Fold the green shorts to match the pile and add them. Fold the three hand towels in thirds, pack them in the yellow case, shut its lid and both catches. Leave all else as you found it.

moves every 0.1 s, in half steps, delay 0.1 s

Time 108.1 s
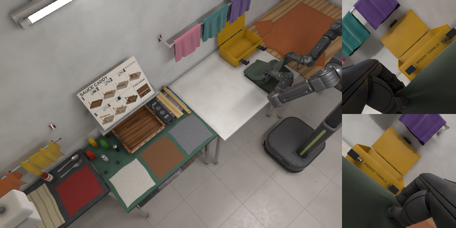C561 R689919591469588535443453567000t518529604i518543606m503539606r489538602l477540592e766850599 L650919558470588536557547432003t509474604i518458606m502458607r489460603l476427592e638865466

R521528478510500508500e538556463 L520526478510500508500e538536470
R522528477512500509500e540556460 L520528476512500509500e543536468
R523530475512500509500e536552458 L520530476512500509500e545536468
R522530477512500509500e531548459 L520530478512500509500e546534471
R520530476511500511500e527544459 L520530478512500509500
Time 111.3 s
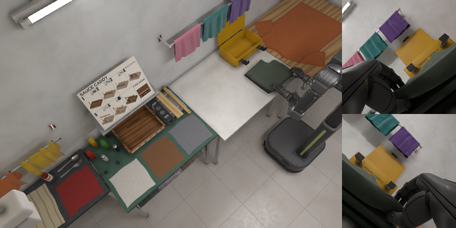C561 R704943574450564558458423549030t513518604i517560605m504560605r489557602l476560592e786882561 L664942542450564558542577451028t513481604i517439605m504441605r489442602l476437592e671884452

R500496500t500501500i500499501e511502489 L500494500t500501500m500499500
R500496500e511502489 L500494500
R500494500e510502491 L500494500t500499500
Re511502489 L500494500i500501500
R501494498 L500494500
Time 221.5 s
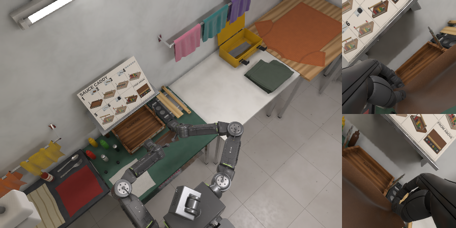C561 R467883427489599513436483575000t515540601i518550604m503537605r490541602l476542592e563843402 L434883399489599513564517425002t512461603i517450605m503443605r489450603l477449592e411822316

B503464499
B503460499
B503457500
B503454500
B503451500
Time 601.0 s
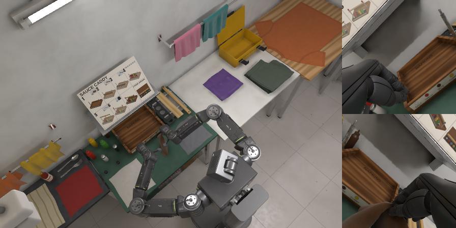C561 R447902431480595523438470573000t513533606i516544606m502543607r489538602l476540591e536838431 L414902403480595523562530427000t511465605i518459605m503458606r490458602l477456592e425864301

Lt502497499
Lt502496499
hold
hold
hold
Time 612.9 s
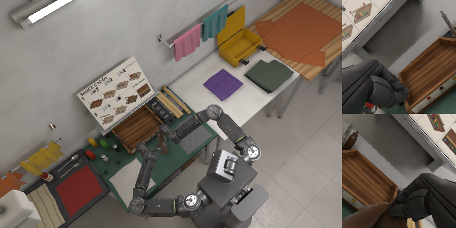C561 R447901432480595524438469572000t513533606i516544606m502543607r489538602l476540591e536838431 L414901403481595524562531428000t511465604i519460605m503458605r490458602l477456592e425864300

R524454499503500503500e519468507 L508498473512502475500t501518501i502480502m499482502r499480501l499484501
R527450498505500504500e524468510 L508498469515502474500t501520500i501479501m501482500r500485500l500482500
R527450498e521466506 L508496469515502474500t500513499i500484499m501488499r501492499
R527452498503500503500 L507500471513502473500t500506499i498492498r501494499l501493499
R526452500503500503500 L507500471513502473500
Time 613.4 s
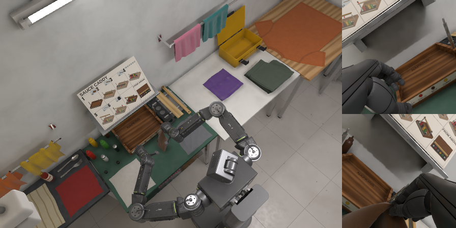C561 R451893431478594526439466571000t513533606i516544606m502543607r489538602l476540591e540832432 L416901398497595532566526430034t512484604i520437606m503438605r490440603l476437592e426864293

R526452500503500503500 L507498471514502471500m500499500
R524450499503500503500 L509498471514502471500t501500500
R525450497504500501500 L509500471516502472500i500501500
R525452497506500502500e519460497 L509504471516502472500
R523456496e517448490 L510508470518502471500
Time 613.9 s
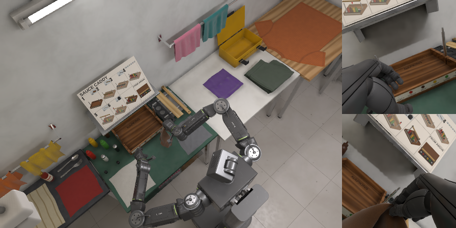C561 R456883431476593528440463571000t513533606i516544606m502543607r489538602l476540591e545826434 L418901393516589542570520431036t512485604i518436605m503437605r490436602l477435592e427862283

R523456496503500503500e517450490 L511510472520502471500
R521456495503500503500e518460492 L513512473521502469500
R523456496503500503500e519460490 L513512473521504469500
R523458496503500503500e517454485 L513514473521504469500
R523458496503500503500e519456486 L513514473520504471500
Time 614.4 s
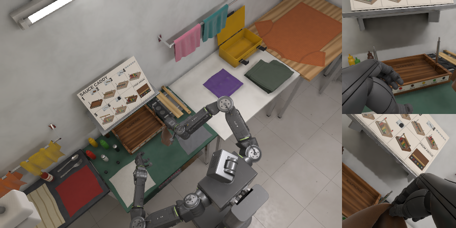C561 R460874431474591531440460569000t513533606i516544606m502543607r489538602l476540591e549817432 L420904387535577553572514432036t513485604i518437605m503437605r490436602l477435592e429861275

R522458494504500501500 L513514473520504471500
R521458495504500501500 L513514473518502471500
R521460495503500503500 L510512476517502472500
R518470498503500503500 L507508483514500480500
hold
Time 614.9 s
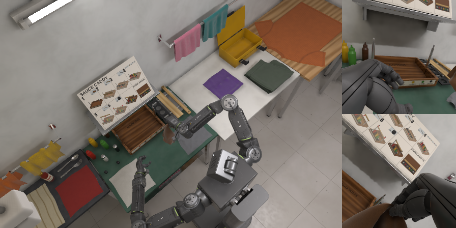C561 R464865430472590533441456568000t513533606i516544606m502543607r489538602l476540591e555809430 L423906382552559562573508432036t513485604i518437605m503437605r490436602l477435592e432860269

hold
hold
L504498500
hold
hold
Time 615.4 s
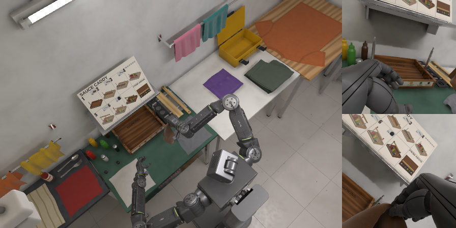C561 R464864430471590533441456568000t513533606i516544606m502543607r489538602l476540591e555809430 L423907382552557563573508432036t513485604i518437605m503437605r490436602l477435592e432861269

hold
R503498499
hold
hold
hold
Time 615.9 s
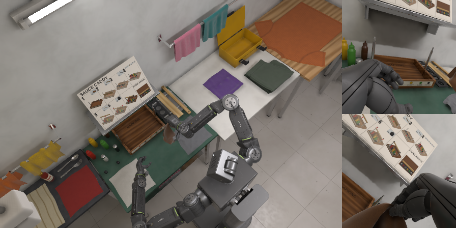C561 R464864430471590533441456568000t513533606i516544606m502543607r489538602l476540591e555809430 L423907381552557563573508432036t513485604i518437605m503437605r490436602l477435592e432861268

hold
hold
hold
hold
hold
hold
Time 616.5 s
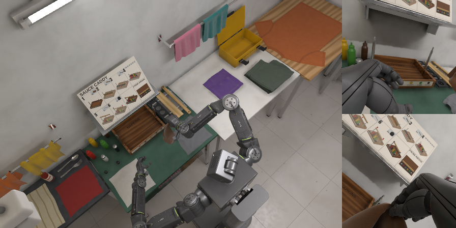C561 R464864430471590533441456568000t513533606i516544606m502543607r489538602l476540591e555809430 L423907381552557563573508432036t513485604i518437605m503437605r490436602l477435592e432861268

hold
R502496501500492500500 L503500503501502496500
R502494501500482500500 L503500508502504494500
R501492503500474500500 L504500510505504493500
R503492503502470501500e535506514 L506498511505504493500
R502492505501470503500e535506514 L504498510505504493500
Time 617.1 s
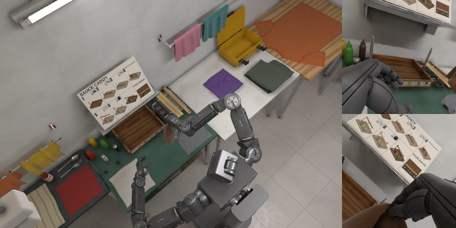C561 R463863430468590530434456560000t513533606i516544606m502543607r489538602l476540591e560810432 L423907383556554563572507431036t513485604i518437605m503437605r490436602l477435592e432865269

R501492503501468503500 L505498509506504491500
R499492502499470502500 L505500509507506492500
R499494502500470500500 L503500508507506492500
R500494504500470500500 L504500510507506492500
R500492504499470502500 L504500510505504493500
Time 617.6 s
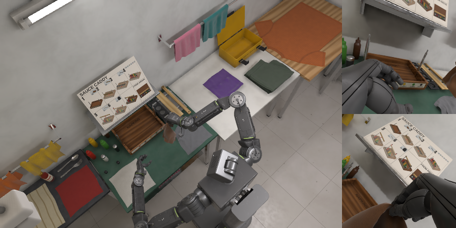C561 R462862430462590523422455544000t513533606i516544606m502543607r489538602l476540591e566811435 L424907385561547563569506428036t513485604i518437605m503437605r490436602l477435592e433870271

R500492504499470502500 L504500510505504493500
R501492503499470502500 L504498510505504493500
R501492503501470503500e521500502 L504500510506504491500
R499492502501468503500e517496500 L504500510506504491500
R499492504499470502500e512492498 L504498512506506491500
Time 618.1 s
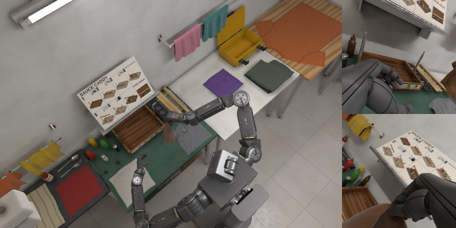C561 R462861431457589514415455526000t513533606i516544606m502543607r489538602l476540591e572812436 L424907387566542563567505426036t513485604i518437605m503437605r490436602l477435592e434875273

R498492506500470500500 L504496512506508491500
R498494506500470500500 L505496515506508491500
R498494506499470502500 L506496517506508491500
R499494504499470502500 L504496517506506491500
R499494504499470502500 L504496517506506491500
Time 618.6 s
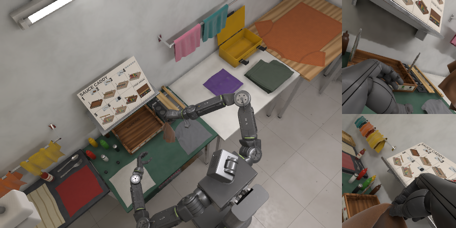C561 R460860432454589504411454507000t513533606i516544606m502543607r489538602l476540591e572808435 L425906391572535560563504423036t513485604i518437605m503437605r490436602l477435592e434879278

R498494506499470502500 L505496515506506491500
R498492506499470502500 L505494515506508491500
R498492506500470500500 L504494517504508491500
R498494506500470500500e466482478 L504494517504508491500
R498494506500470500500 L506496517504508491500e505524530
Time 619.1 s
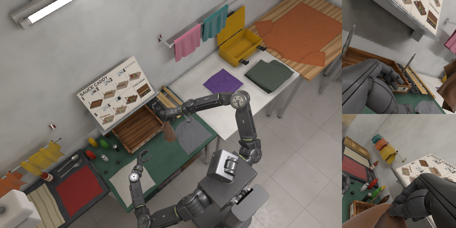C561 R459859432454589494412454488000t513533606i516544606m502543607r489538602l476540591e566800428 L425905394577528558559502420036t513485604i518437605m503437605r490436602l477435592e435883283

R498496506500470500500e477514504 L506496517506508491500e508528529
R499496504500470500500 L506496517506506491500e510528530
R499496504500472500500e481526514 L505496515505506493500e508524529
L504496510504504495500
R502498501499490502500
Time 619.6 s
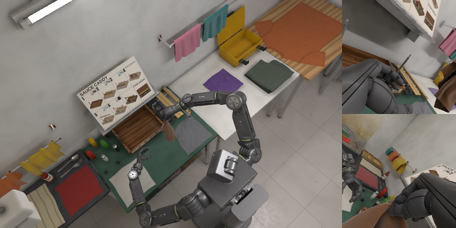C561 R458858433456589484416454470000t513533606i516544606m502543607r489538602l476540591e562803429 L426904397581521554555502417036t513485604i518437605m503437605r490436602l477435592e436888288

hold
L503498499500500500500
L503498499
hold
hold
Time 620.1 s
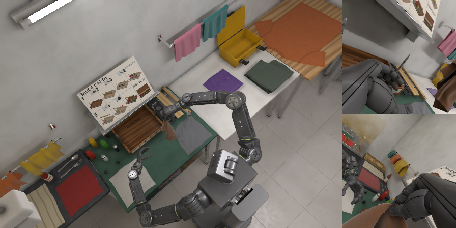C561 R458858433456588483417453469000t513533606i516544606m502543607r489538602l476540591e562804429 L426904397581521554555502417036t513485604i518437605m503437605r490436602l477435592e436888288

hold
hold
hold
hold
hold
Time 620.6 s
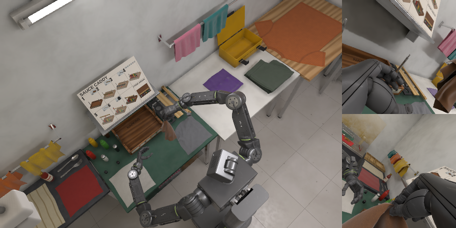C561 R458858433456588483417453469000t513533606i516544606m502543607r489538602l476540591e562804429 L426904397581521554555502417036t513485604i518437605m503437605r490436602l477435592e436888288

hold
hold
hold
hold
hold
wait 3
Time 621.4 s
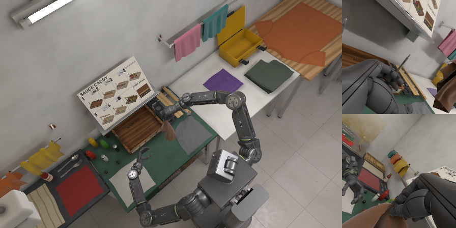C561 R458858433456588483417453469000t513533606i516544606m502543607r489538602l476540591e562804429 L426904397581521554555502417036t513485604i518437605m503437605r490436602l477435592e436888288

hold
hold
hold
R504498500500498500500 L504498500i500499500m500499500r500499500l500499500
R506494500500490500500 L507496503501504496500t500504500i500496500m500495500r500496500l500495500
R511490500500482500500e494516509 L510494508503508493500
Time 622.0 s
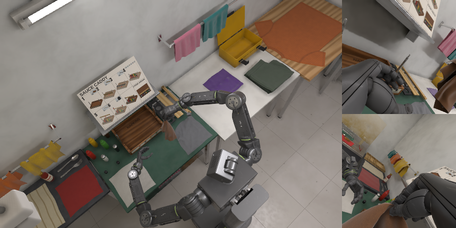C561 R458858433456588483417453469000t513533606i516544606m502543607r489538602l476540591e562804429 L426904397581521554555502417036t513485604i518436605m503436605r490436602l477434592e436888288

R513488501500476500500e495524513 L511492511504510489500m500497500
R514486501502472501500e495528517 L512492513505510487500
R514486501500472500500e492530516 L514490514505510487500
R515486500500472500500e489532517 L514490514505510487500
R514488497500472500500e487534516 L515492512505510487500e511520532
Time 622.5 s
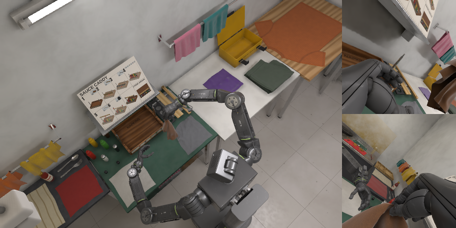C561 R460855433460588476424453454000t513533606i516544606m502543607r489538602l476540591e562807432 L428903400586512549549500413044t512489604i518433605m503432605r490432602l477430592e437890292

R513486499500472500500e485536516 L515492512505510487500e515522534
R513486499500472500500e481536514 L515494512505510487500
R515486500500472500500e478536513 L514492514506510490500
R515486500500472500500e476538512 L514492514507510488500
R513486499500472500500e471536508 L514490514505510487500e511514537
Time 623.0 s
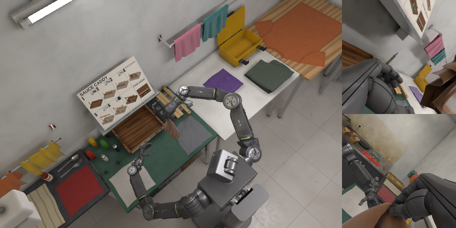C561 R463853433465588469435453440000t513533606i516544606m502543607r489538602l476540591e560814435 L430901402590502543543500409044t512489604i518433605m503432605r490432602l477430592e439893298

R513486499500472500500 L515492512505510487500e513516537
R513488499500472500500 L514492514504510489500e515516538
R510492497500480500500 L523500522504510489500e515514543
L531508531504510489500
L538514539503510488500
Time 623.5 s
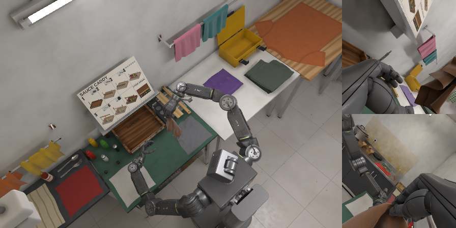C561 R465850433472589463447454429000t513533606i516544606m502542607r489538602l476540591e554819435 L434900407593491535535499406044t512489604i518433605m503432605r490432602l477430592e442897307

L541514542503508488500
R504498500 L543516543503508488500
L541516544504508489500
L539516543504510489500
L539516543503510488500
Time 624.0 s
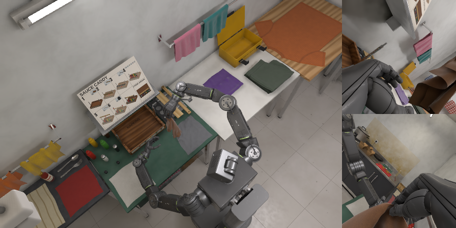C561 R465850433472589463447454429000t513533606i516544606m502542607r489538602l476540591e554819435 L442904416594482528529499404044t512489604i518433605m503432605r490432602l477430592e447899319

L541516542502510490500
L541516542502508490500
L541516542502508490500
L541516542504510489500
L543518543503510488500
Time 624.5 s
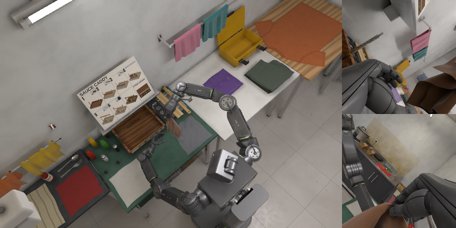C561 R465850433472589463447454429000t513533606i516544606m502542607r489538602l476540591e554819435 L449907424594475522523499403044t512489604i518433605m503432605r490432602l477430592e451899330

L544516541503510488500e531446601
L532510528e521446582
Le510458551
L502496501
hold
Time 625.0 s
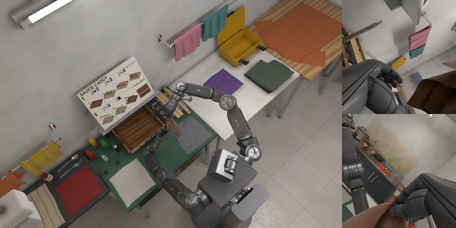C561 R465850433472588463447453429000t513533606i516544606m502542607r489538602l476540591e554819435 L455910431593469517517499402044t512489604i518433605m503432605r490432602l477430592e457890347

hold
hold
hold
hold
hold
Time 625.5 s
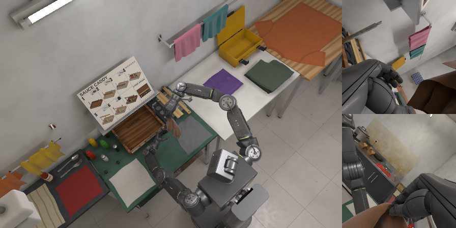C561 R465850433472588463447453429000t513533606i516544606m502542607r489538602l476540591e554819435 L455910431594469517517499402044t512489604i518433605m503432605r490432602l477430592e457890347

R500498494
hold
hold
hold
hold
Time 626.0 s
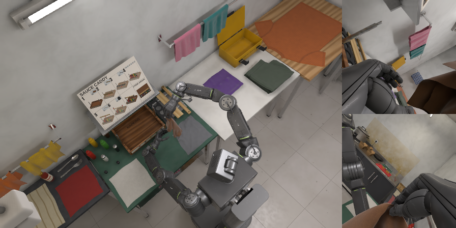C561 R465850433472588463447453429000t513533606i516544606m502542607r489538602l476540591e554819435 L455910431594469517517499402044t512489604i518433605m503432605r490432602l477430592e456890347

hold
hold
hold
hold
hold
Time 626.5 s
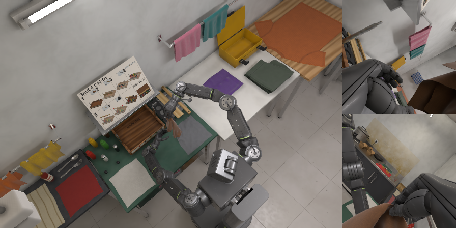C561 R465850433472588463447453429000t513533606i516544606m502542607r489538602l476540591e554819435 L455910431594469517517499402044t512489604i518433605m503432605r490432602l477430592e456890347

hold
hold
hold
hold
hold
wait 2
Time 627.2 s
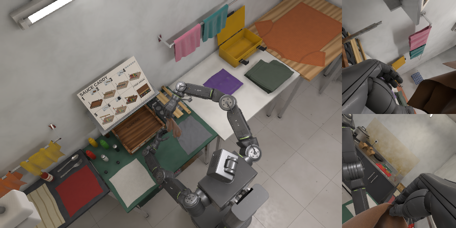C561 R465850433472588463447453429000t513533606i516544606m502542607r489538602l476540591e554819435 L455910431594469517517499402044t512489604i518433605m503432605r490432602l477430592e456890347

hold
hold
L513494499501502503500
L525492503501506503500
L533490504501508503500
L536490506501508503500
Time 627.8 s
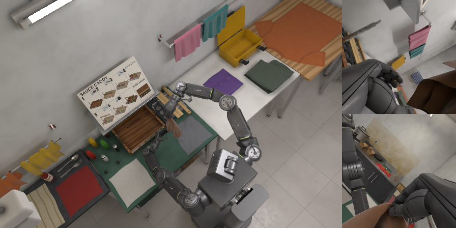C561 R465850433472589463447453429000t513533606i516544606m502542607r489538602l476540591e554819435 L457909432594470515516500401044t512489604i518433605m503432605r490432602l477430592e457890348

L536490506500508504500
L534490507500508504500
L534490507500508504500
L534490507500508504500
L536488506500508504500e513504510
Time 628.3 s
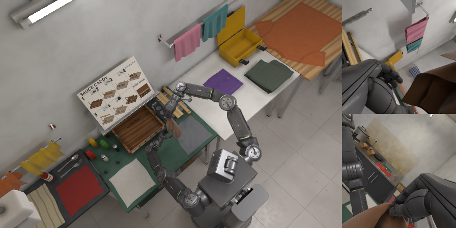C561 R465850433472589463447453429000t513533606i516544606m502542607r489538602l476540591e554819435 L463908434596472509510500400044t512489604i518433605m503432605r490432602l477430592e458890349

L535488503500508504500e512506507
L535490503500510504500e516502508
L534490501500510504500e511500511
L535488503500510504500
L533488503499510504500
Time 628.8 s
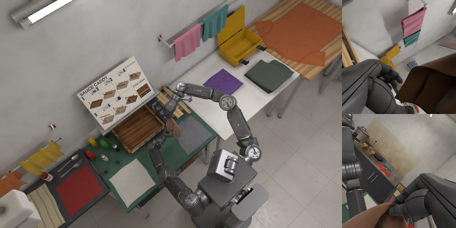C561 R465850433472588463447453429000t513533606i516544606m502543607r489538602l476540591e554819435 L470906435597475503503501400044t512489604i518433605m503432605r490432602l477430592e461891350

L526492500499506502500
L514494497
hold
hold
hold
hold
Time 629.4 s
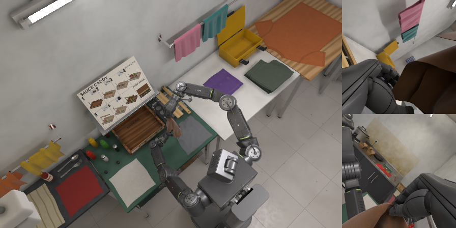C561 R465850433472588463447453429000t513533606i516544606m502543607r489538602l476540591e554819435 L474906436597476499499500400044t512489604i518433605m503432605r490432602l477430592e461891350

L502496494
L503496493
hold
L503496493
hold
hold
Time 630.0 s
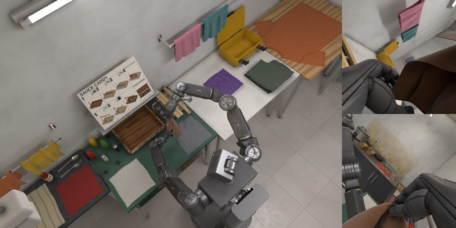C561 R465850433472588463447453429000t513533606i516544606m502543607r489538602l476540591e554819435 L474905435597476499500500400044t512489604i518433605m503432605r490432602l477430592e460892349

hold
Lt500497500i500502500m500502500r500502500l500502500
Lt500494500i500505500m500505500r500505500l500505500
Lm500505500
L501496496t500495500i500505500m500505500r500505500l500504500
Li500505500m500505500r500505500l500505500
Lt500497500i500505500m500505500r500505500l500505500
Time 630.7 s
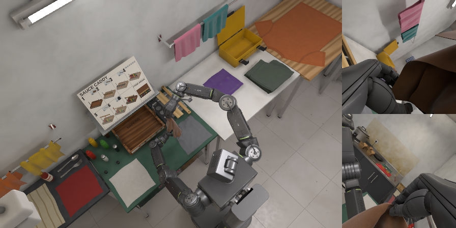C561 R465850433472588463447453429000t513533606i516544606m502543607r489538602l476540591e554819435 L474905436597476499499500400031t513483604i518439605m503438605r490438602l477436592e460892349

Lt500497500i500505500m500505500r500505500l500505500
Lt500497500i500505500m500505500r500505500l500505500
Lt500497500i500505500m500505500r500505500l500505500
Lt500497500i500505500m500505500r500506500l500505500
Lt500496500i500505500m500505500r500506500l500506500
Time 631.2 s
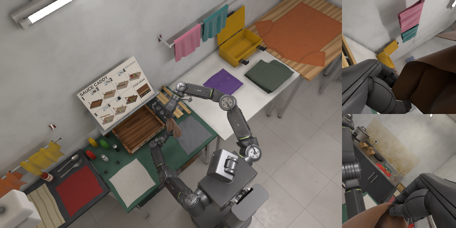C561 R465850433472588463447453429000t513533606i516544606m502543607r489538602l476540591e554819435 L474905436597476499499500400019t513479604i518447605m503446605r490446602l476444592e460892349

Lt500496500i500505500m500505500r500506500l500506500
Lt500496500i500505500m500505500r500506500l501506500
Lt500496500i500506500m500506500r500506500l501506500
Lt500496500i500506500m500506500r500505500l500506500
Lt500496500
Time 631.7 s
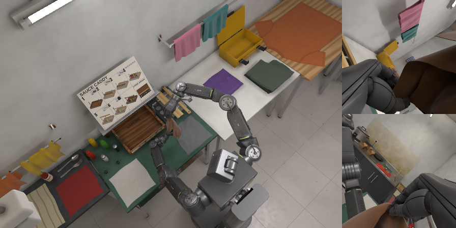C561 R465850433472588463447453429000t513533606i516544606m502543607r489538602l476540591e554819435 L474905436597476499499500400007t513474604i518454606m503454606r490455603l477452592e460892349

Lt500496500
Lt500496500i500503499m500502499r500502500l500502500
Lt500495500i500504498m500505499r500504500l500504500
Lt500495500
Lt500494500m500503500
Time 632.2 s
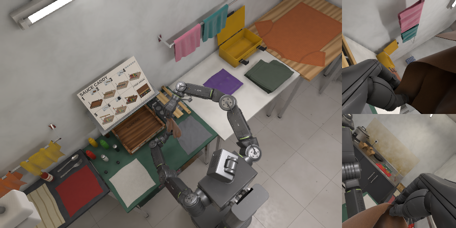C561 R465850433472588463447453429000t513533606i516544606m502543607r489538602l476540591e554819435 L474905436597476499499500400000t513469605i518459605m503460605r490460603l476459592e460892349

Lt500493500
Lt500497499i499503499
hold
Lt500491497i499501499m500503498
Lt501483495i499503499m501504498
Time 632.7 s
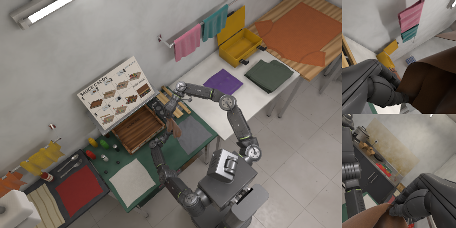C561 R465850433472588463447453429000t513533606i516544606m502543607r489538602l476540591e554819435 L474905436597476499499500400000t512469606i518459605m503460606r490461603l476460592e460892349

Lt502477492i499507497m501506497
Lt503477491i499509496
hold
hold
hold
hold
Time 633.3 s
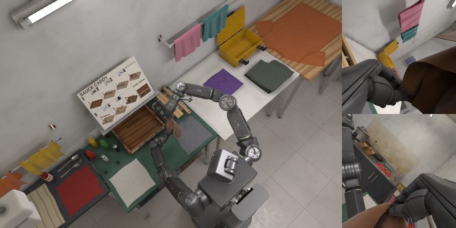C561 R465850433472588463447453429000t513533606i516544606m502543607r489538602l476540591e554819435 L474905436597476499499500400000t513464605i519457605m504460606r490461603l476460592e460892349

L502496494
hold
hold
L501496496
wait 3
L502494494
hold
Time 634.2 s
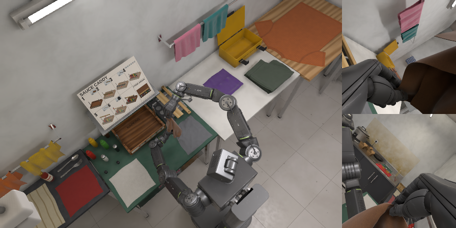C561 R465850433472588463447453429000t513533606i516544606m502543607r489538602l476540591e554819435 L474905436597476499499500400000t513464605i519457605m504460606r490461603l476460592e460892348

hold
hold
hold
L503498497
hold
hold
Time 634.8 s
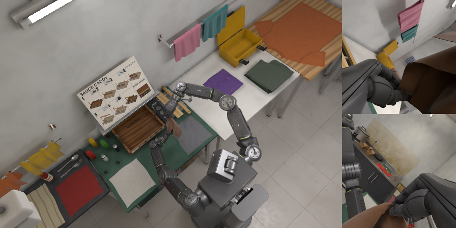C561 R465850433472588463447453429000t513533606i516544606m502543607r489538602l476540591e554819435 L474905435597476499500500400000t513464605i519457605m504460606r490461603l476460592e460892348

hold
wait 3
R515500506497510497500 L497488492500494506500
R528500517496520494500 L492478488499488513500
R539500526494530493500 L488472482498484516500
R543500528494532493500e565500519 L488468480497482518500
